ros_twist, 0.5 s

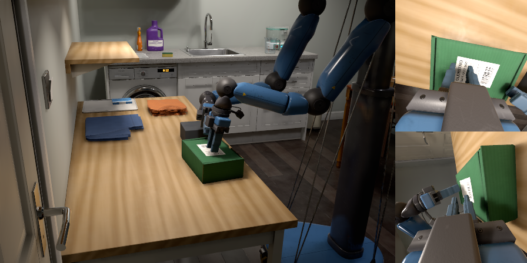R 581 -58 122, 26 92 -30, 3 -31 -95, 16. L 601 80 104, 21 2 -98, 8 -100 0, 28. Base. Camera 982 1282 626, -24 -91 -34, -97 25 1

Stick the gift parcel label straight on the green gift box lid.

right_twist: {linear: {x: -0.092, y: -0.114, z: 0.042}, angular: {x: 0.22, y: 0.03, z: -0.01}}
right_gripper: {position: 0.016}
left_twist: {linear: {x: 0.009, y: -0.118, z: -0.013}, angular: {x: 0.00, y: 0.00, z: 0.00}}
left_gripper: {position: 0.028}
cmd_vel: {linear: {x: 0.000, y: 0.000}, angular: {z: 0.000}}
